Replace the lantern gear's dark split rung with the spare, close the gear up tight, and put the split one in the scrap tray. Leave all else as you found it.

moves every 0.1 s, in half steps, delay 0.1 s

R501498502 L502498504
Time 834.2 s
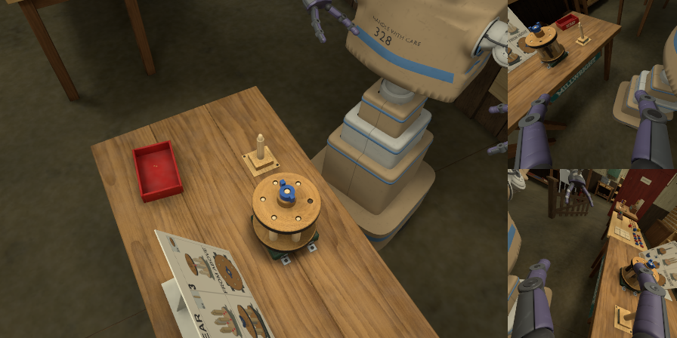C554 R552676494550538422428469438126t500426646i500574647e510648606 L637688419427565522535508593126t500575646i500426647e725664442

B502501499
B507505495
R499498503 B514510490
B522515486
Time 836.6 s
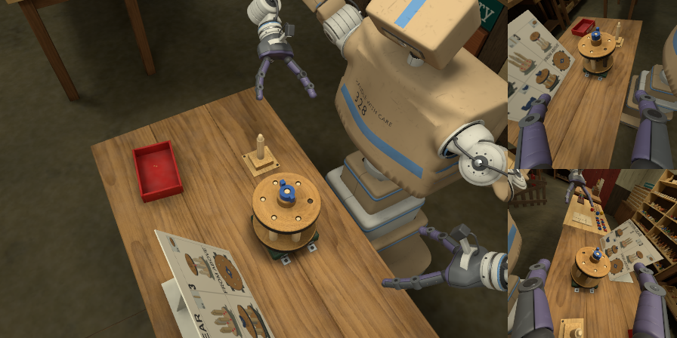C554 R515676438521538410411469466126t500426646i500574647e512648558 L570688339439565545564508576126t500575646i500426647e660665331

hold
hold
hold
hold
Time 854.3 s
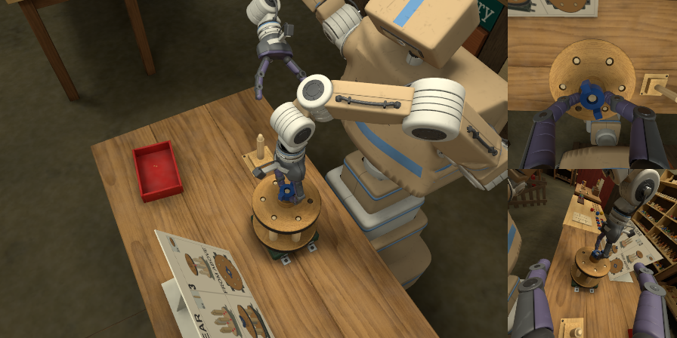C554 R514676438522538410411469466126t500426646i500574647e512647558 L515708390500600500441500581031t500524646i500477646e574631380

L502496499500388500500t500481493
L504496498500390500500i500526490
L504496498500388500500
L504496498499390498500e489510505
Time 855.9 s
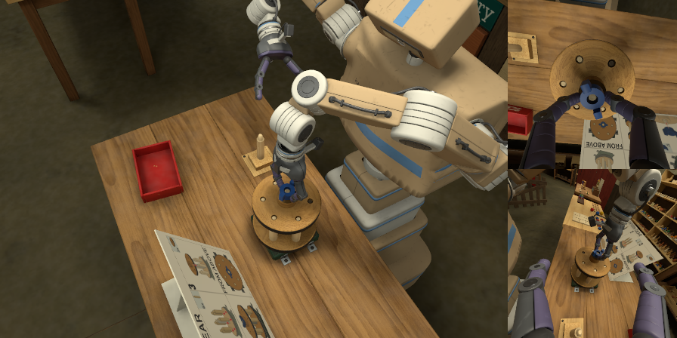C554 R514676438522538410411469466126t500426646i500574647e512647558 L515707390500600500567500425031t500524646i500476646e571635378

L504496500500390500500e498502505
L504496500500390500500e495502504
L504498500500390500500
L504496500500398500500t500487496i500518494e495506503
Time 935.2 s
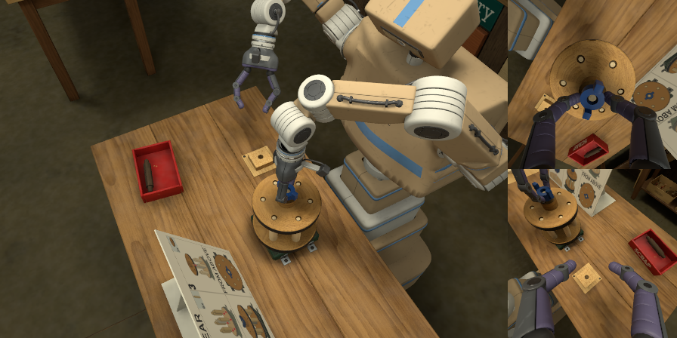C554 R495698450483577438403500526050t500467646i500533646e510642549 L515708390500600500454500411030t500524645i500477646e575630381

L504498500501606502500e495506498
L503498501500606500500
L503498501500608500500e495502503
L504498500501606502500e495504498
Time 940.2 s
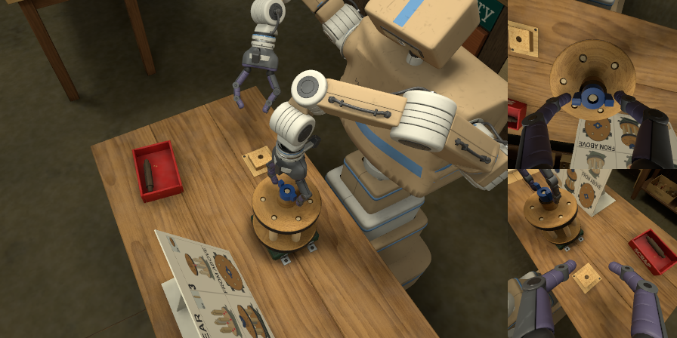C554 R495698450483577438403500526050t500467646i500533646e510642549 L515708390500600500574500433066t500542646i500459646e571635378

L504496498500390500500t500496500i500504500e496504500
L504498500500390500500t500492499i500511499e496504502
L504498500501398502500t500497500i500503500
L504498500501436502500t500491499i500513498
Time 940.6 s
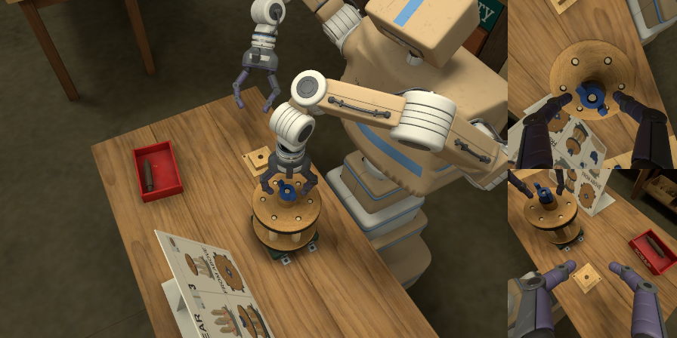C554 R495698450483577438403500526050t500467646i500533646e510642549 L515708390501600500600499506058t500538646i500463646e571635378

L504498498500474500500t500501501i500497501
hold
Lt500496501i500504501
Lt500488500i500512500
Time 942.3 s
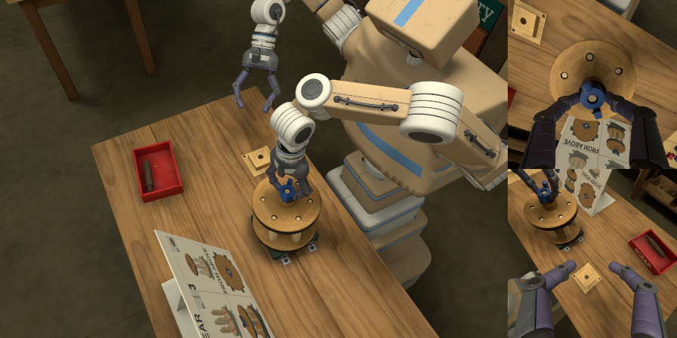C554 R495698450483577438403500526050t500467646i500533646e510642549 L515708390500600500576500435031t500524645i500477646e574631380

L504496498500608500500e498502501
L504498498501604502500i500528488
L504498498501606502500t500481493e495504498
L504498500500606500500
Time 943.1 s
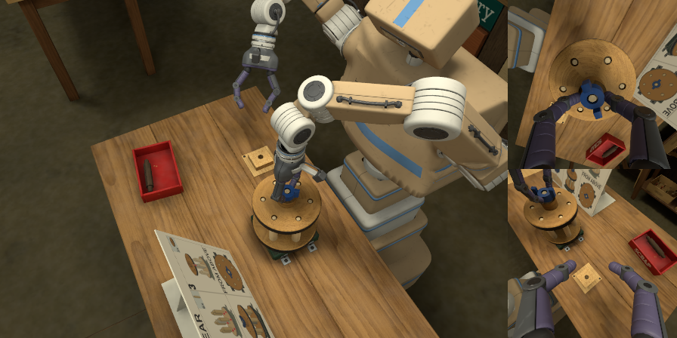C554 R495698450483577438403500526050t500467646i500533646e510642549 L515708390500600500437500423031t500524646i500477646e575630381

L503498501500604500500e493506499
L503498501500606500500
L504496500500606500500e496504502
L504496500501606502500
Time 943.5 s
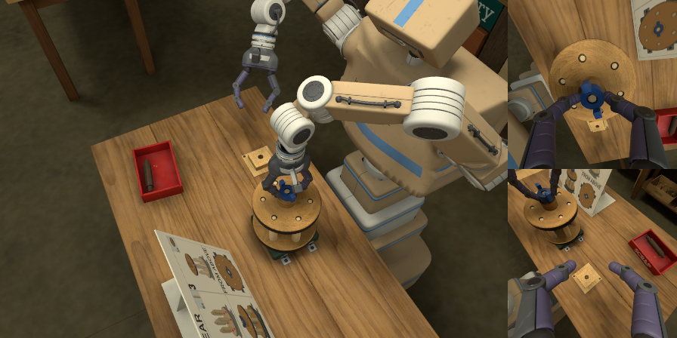C554 R495698450483577438403500526050t500467646i500533646e510642549 L515708390500600500401500488031t500524645i500477646e575630381

L504498500503606501500e496504497
L504498500500606500500e494506501
L503496501500606500500
L504496500500600500500t500486496i500521493e495502503
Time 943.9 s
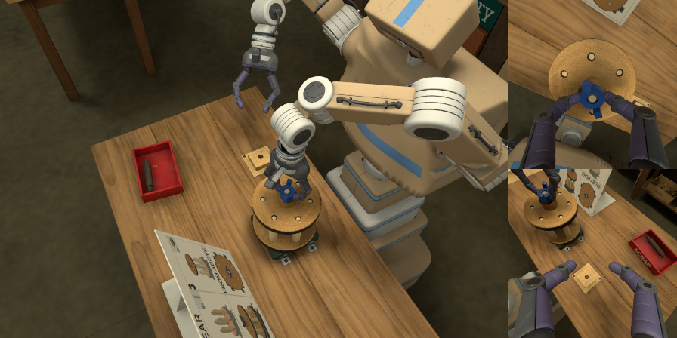C554 R495698450483577438403500526050t500467646i500533646e510642549 L515709390500600500421500561031t500524646i500477646e575630381

L504496500500562500500t500495499i500507498
L502498499501524502500t500501500i500499500
Lt500503500i500497500
Lt500505500i500496500
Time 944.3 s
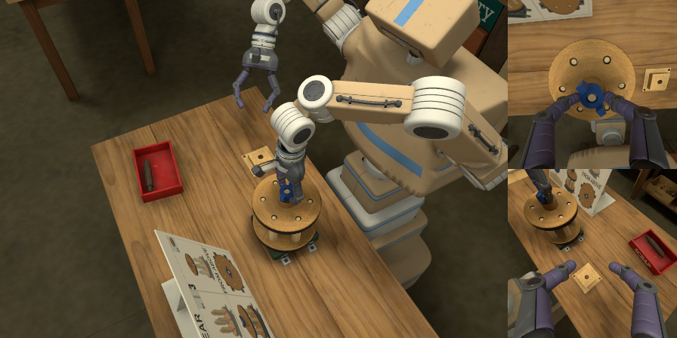C554 R495698450483577438403500526050t500467646i500533646e510642549 L515708390500600500457500590034t500525646i500474647e575630381

L504498498t500509500i500493500
Lt500506500
Li500496500
hold
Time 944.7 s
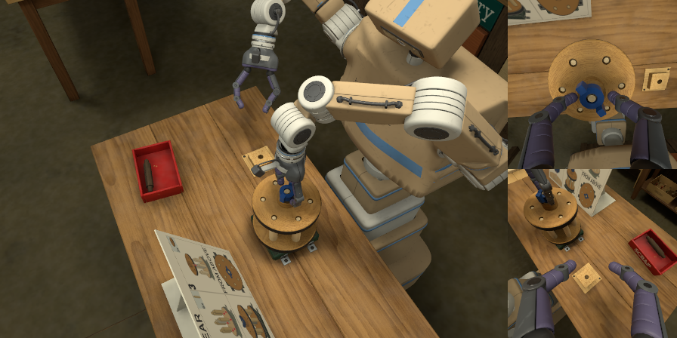C554 R494698450484577438403500526050t500467646i500533646e510642549 L515708390500600500458500591048t500533646i500468647e575630380

hold
L504488498t500506500i500494500
L504474498t500518500i500482500
L505450496t500519500i500481500
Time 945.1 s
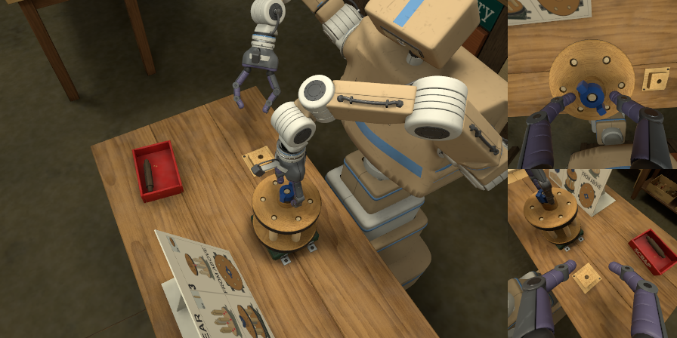C554 R494698450483577438403500526050t500467646i500533646e510642549 L515707390500600500457500591056t500537646i500464647e575630381

L508434489499502503500
L524438462498510514500e542474476
L539454433494516525500e564472421
L551472411492520530500e580484384
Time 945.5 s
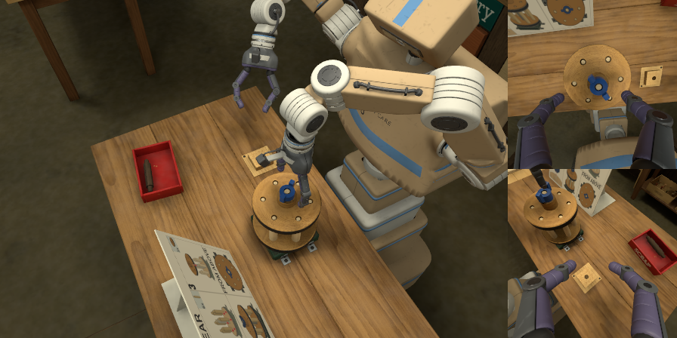C554 R494698450484577438403500526050t500467646i500533646e510642549 L517696385493600499462498592089t500553646i500448647e581625381

L553480406491522533500e587502372
L552486409491524533500e589524375
L550486410491522533500e596540381
L552488409491522533500e599552393
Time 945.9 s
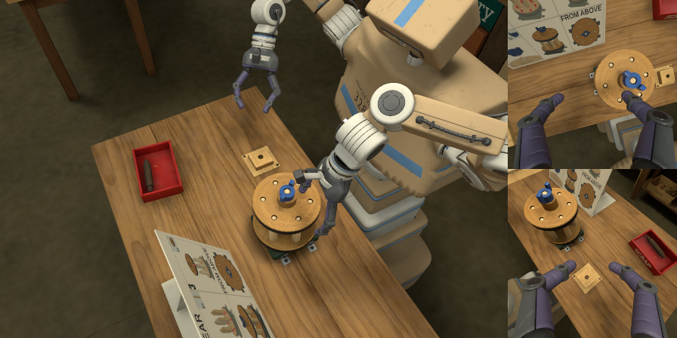C554 R495698450484577438403500526050t500467646i500533646e510642549 L527692365469595497478496598089t500553646i500447647e600625355

L551488411493522532500e599564406
L547490418492520530500e593574420
L542492429492516526500
L528492451495510518500
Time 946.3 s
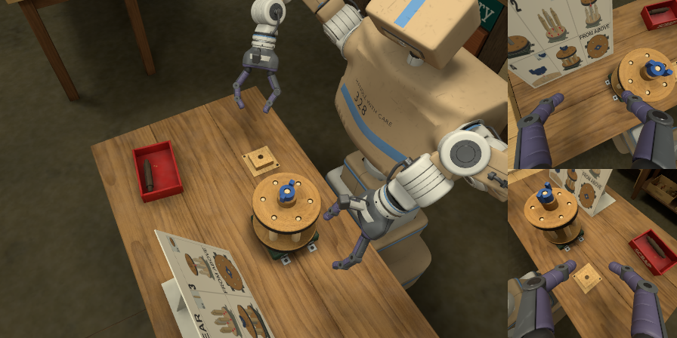C554 R495698450484577438403500526050t500467646i500533646e510643549 L536690347447585498494498600089t500553646i500447647e622638334

L518494472498506510500
L507496488498504505500
hold
hold
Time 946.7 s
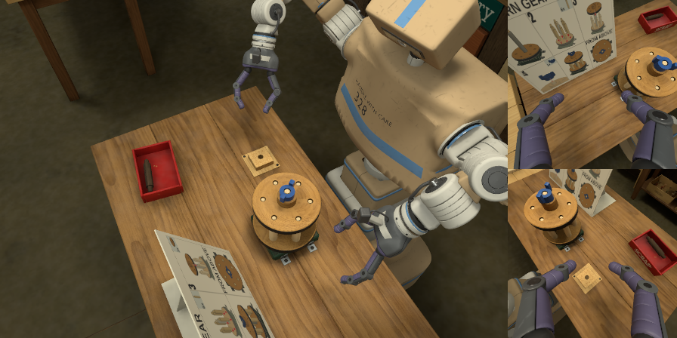C554 R495698449483577438403500526050t500467646i500533646e510642549 L539689341441581500499500600089t500553646i500447647e631647329

hold
hold
hold
L500494504
hold
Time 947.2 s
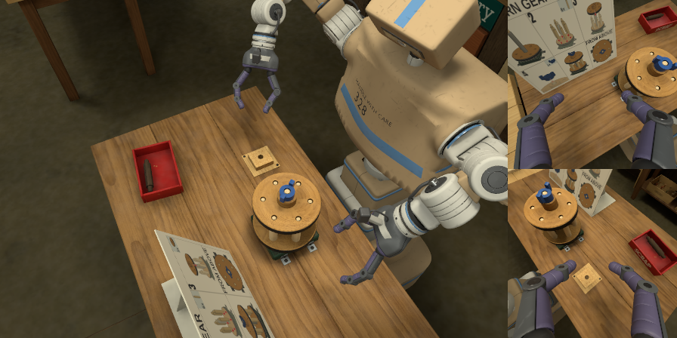C554 R495698450483577438403500526050t500467646i500533646e510642549 L539689341441581499499500600089t500553646i500447647e631647329

hold
hold
hold
hold
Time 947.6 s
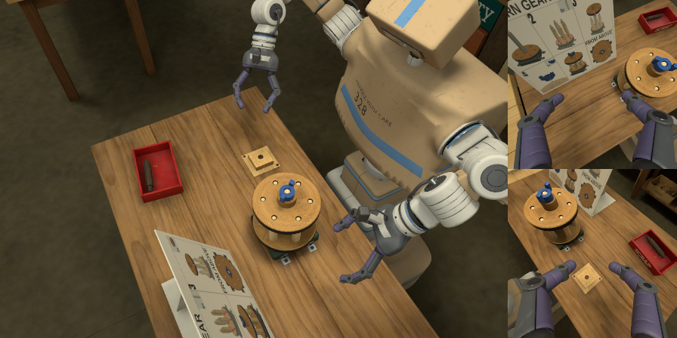C554 R495698450483577438403500526050t500467646i500533646e510642549 L539689342441581499499500600089t500553646i500447647e631646329

hold
hold
hold
hold
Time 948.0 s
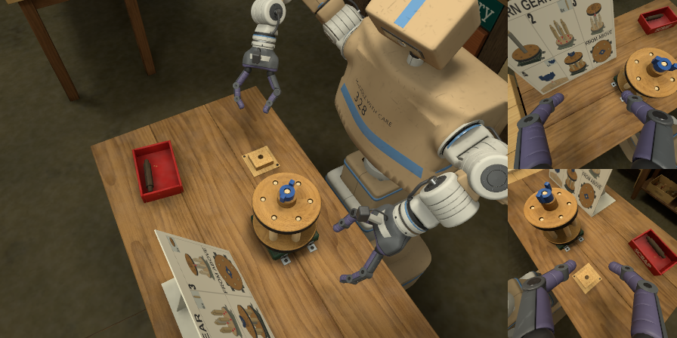C554 R495698450483577438403500526050t500467646i500533646e510642549 L539689342441581499499500600089t500553646i500447647e631646329

done
